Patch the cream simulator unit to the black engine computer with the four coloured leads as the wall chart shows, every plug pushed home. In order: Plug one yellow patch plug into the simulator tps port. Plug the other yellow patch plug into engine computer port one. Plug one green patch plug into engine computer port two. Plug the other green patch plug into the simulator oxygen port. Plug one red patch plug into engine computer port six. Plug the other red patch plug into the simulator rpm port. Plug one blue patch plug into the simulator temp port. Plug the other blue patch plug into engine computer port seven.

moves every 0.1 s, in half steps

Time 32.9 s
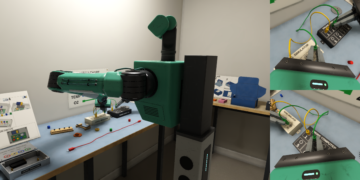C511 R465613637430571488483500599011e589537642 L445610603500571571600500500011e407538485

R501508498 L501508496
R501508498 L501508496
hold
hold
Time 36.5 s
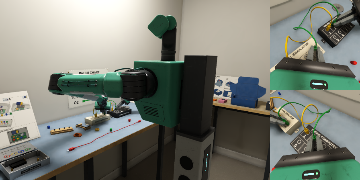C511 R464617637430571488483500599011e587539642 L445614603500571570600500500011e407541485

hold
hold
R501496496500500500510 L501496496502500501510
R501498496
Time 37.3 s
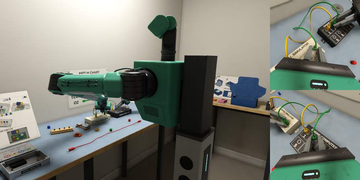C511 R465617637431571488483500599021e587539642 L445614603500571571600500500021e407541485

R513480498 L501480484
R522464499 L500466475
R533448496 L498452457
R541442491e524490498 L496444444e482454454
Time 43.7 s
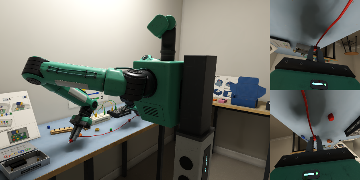C511 R512611593542574552424497564011e529515627 L421612482472575440591501459011e400519447

R492396493486510523500 L509394516527494494500e516442423
R485396501485512526500 L508396526528494493500e516450427
R480402508485510526500 L506404538528494493500e517456444
R473410518485510526500 L502412558530492493500
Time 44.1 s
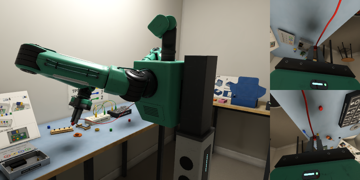C511 R509590592531586541430491571011e548500631 L422590487478586455593505463011e404508431

R469424528485510526500 L499422571530492493500
R462436536485512526500e580486513 L494436585530492493500
R458448543485512526500e570496511 L494450591529494495500
R455458546485510526500e561508512 L492460599529494495500
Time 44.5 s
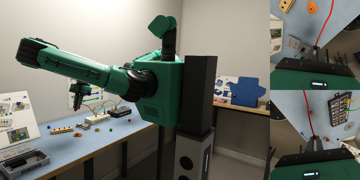C511 R501577599517594528438488577011e565497634 L421577504484595473595508470011e405503431

R454464548486510529500e555516512 L491464601530494493500
R454470548486510529500e547520512 L491472601530494493500
R454472550484510528500e541522510 L491476601532494494500
R454478550485512526500 L490480604532494494500
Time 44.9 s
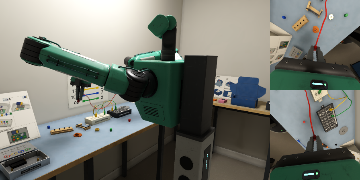C511 R491570610499599516447486583011e576500637 L419570526489599494597509476011e405502439

R452484549485512526500 L488486604532492494500
R450488548486510529500 L489492606532492494500
R452492549486510529500 L490496604532494494500e495516545
R454496550484512528500 L491500607532494494500e497518547
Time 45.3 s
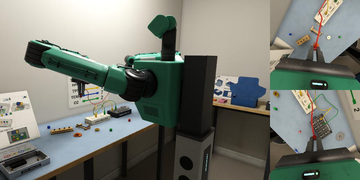C511 R480568620481598506456486589011e581506639 L417568548494599515598508483011e404504448

R454500550484512528500e511528506 L489502606532494494500e496522549
R452502549484510528500e506528506 L489508606532494494500e495530551
R452506549487510527500e502530507 L491510602532494494500e496532549
R455518546487512527500e501536509 L494522599532492494500e498540550
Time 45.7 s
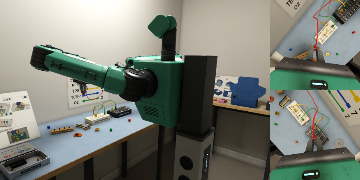C511 R470569631462592497466489593011e584513640 L414569571498593536599507489011e403509458

R461532541485512526500e504542508 L496536594532492494500e497548547
R473556529484510528500e512552508 L502562575532494494500e494558530
R487580514484510528500e521560507 L509584547532494494500
R504594495484512528500e530562504 L517598512532494494500
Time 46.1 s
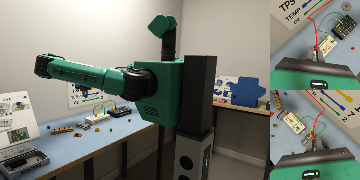C511 R463581638444583491475494597011e587523641 L414580588499583556600504495011e402520465

R519598481485512526500e540562501 L523600487532494494500
R534590469488508521500e543554498 L537588466525494494500
R543578462492506516500e542538495 L545570460518496496500
R543566462 L543556462
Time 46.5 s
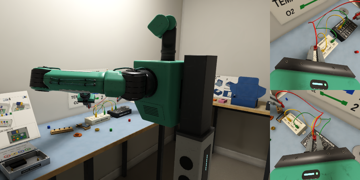C511 R469601633431572488483500599011e597533641 L421599583500572570600500500011e400534457

R534552469 L534542469
R519542481 L522536480
R508534490 L510532489
R502516494 L503516497
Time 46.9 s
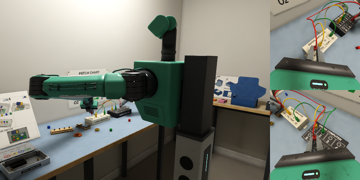C511 R474610629430571488483500599011e599536640 L425607579500571570600500500011e400541454

R501504496 L501504498
hold
L501498496
hold
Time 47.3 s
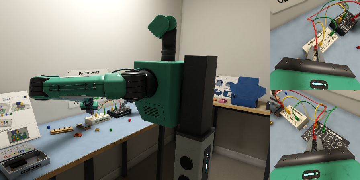C511 R474611629431571488483500599011e599537640 L425608579500571570600500500011e400541454

hold
hold
R499498496 L499498496
hold
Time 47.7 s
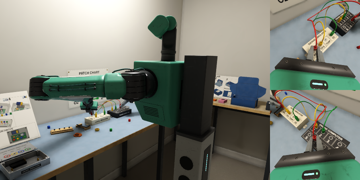C511 R474611629431571488483500599011e599537640 L425608579500571570600500500011e400542454

hold
hold
R501506498 L501508498
R501512498 L499516497
R501512498 L499516497
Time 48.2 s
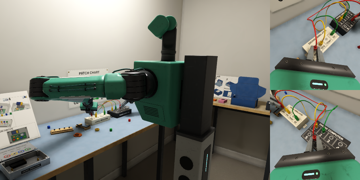C511 R474613628431571488483500599011e598537641 L425610579500571570600500500011e400543454

R501510498 L499510497
R501508498 L501508496
R501508498 L501508496
hold
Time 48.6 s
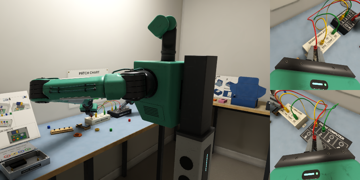C511 R474614629430571488483500599011e598538641 L425612579500571571600501500011e400544454

hold
hold
R503514499 L501514496
R503526497499500497500 L501526496496500499500
R503532497500500494500e480502504 L502534494494500500500
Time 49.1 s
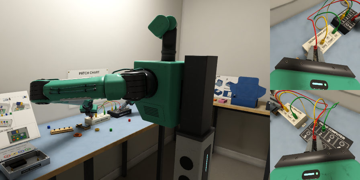C511 R474616629430570488483500599011e597539641 L425613579500570571600501500011e400546454

R505536498501500490500 L502536494492500499500
R505536498 L502536494490500499500
R505528498 L502528494
R503516497498500493500 L502518494494500498500
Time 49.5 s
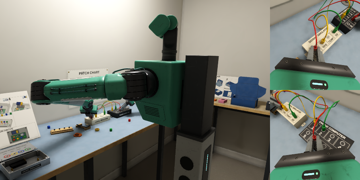C511 R474617629430570489483499599011e596539641 L425615579499571571600501500011e400546455

R503506499499500496500 L501506496496500499500
R501498498499500497500 L501500496498500499500
R501494496 L503496499
R501494496500500500500 L503494499
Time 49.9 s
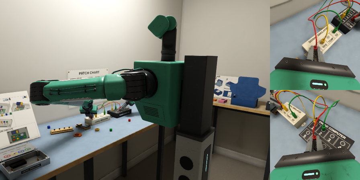C511 R474617629430571488483501599011e597539641 L425615579500570571600500500011e400547454

L503494499500500500500
hold
hold
hold
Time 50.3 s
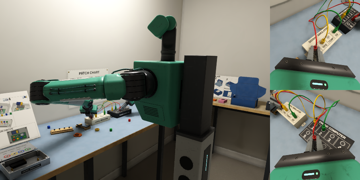C511 R474617629431571488483500599011e597539641 L425615579500571570600500500011e400546454

hold
R501494496500500500510 L501496496502500501510
R501496496
L501500496
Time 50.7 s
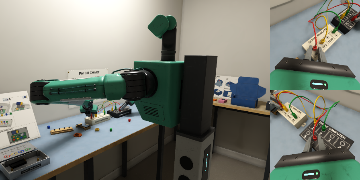C511 R474617628431571488483500599021e597538641 L425614579500571571600500500021e400546454

hold
R501500498 L501500498
R504496499 L500496494e498488499
R511484499 L500484487e498482495
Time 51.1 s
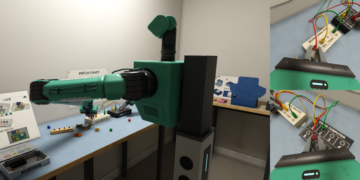C511 R475617629431571488483501599021e597538641 L425614578500571571600500500021e400546454

R517474499 L502474482
R525462502502500501500 L505464474
R534456505 L504456470498500499500
R540450505506496494500 L507454468493502502500
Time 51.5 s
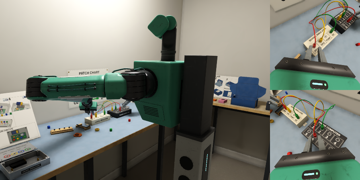C511 R480609630431571488483500599021e604536639 L425606573500571570600500500021e399541449

R544448508511492487510 L510452470485506506505
R545450511515488480500 L518456472475510511500
R548452514520484473500 L522458478468512512500
R552458516523484470500e508470496 L525462481465512511500e509426549
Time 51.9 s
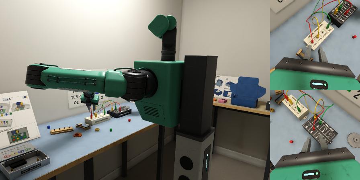C511 R489599632442581491474492596031e611532637 L428598569499581559600506493026e399528451

R553464518523484470500 L529468484465512511500e512434557
R557468519523484470500 L533472484466512514500e515442560
R561476521523484470500 L536480483466512514500
R562482521523484470500 L536484483466512514500
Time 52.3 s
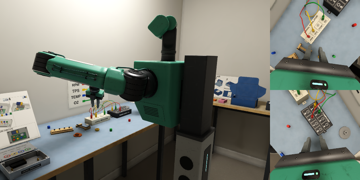C511 R502592638463593501459483590031e614528636 L436592565495594534597512481026e402515462

R562486521523484470500 L535488484466514512500
R562488521523484470500 L537490483466514512500
R562492521523484470500 L538492481466512514500
R562494521523484470500 L536492483466512514500
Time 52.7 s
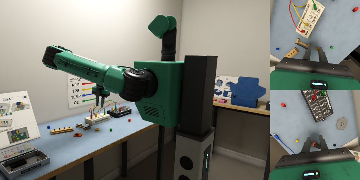C511 R515590643483598513444480581031e617527635 L444590562488599511594515468026e407508476

R564496522523484470500 L537494483464512513500e536472574
R565496520523484470500 L537496483466512512500e539478572
R564496522523484470500 L537496483466512512500e539486570
R564496522523484470500 L536496481466512514500e542488569
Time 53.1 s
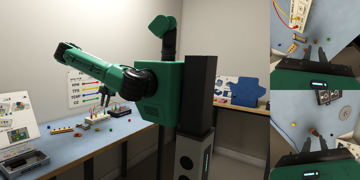C511 R527590647499597526432480571031e620527633 L451590560480598490590514458026e415504490

R562496521523484470500 L536496483466512514500e546492570
R561496521523484470500 L535496484466512512500e547496567
R557496517523484470500 L533496484466512512500
R552498516523484470500 L530496485466512514500
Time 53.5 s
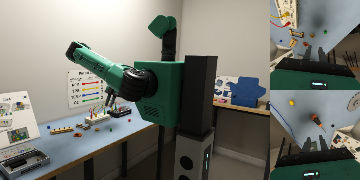C511 R540589652515589542421486559031e624528632 L458589557470590469584510447026e424502504

R542498512523484470500e497498501 L525498488468512514500
R534496512523484470500e494494504 L520498490468512512500
R528496510522484472500e490496505 L516498491466512512500
R521498505517486476500 L513498492473510510500
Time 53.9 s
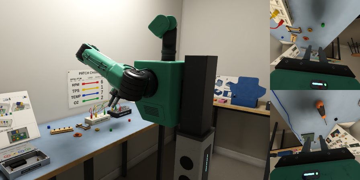C511 R548589656528575560411496546031e624528632 L463589555457575450577502437026e434504516

R516498501512490483500 L511496493480508508500
R511496499508496490500 L506498496
hold
L499498496
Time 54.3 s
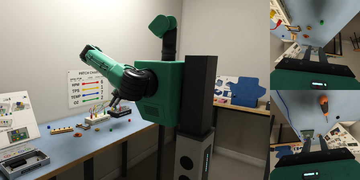C511 R550589656531571564410500543031e623528632 L465589554454571446576500435026e438505520

R499498497
L501498498500500500500
B498495500
B495487500
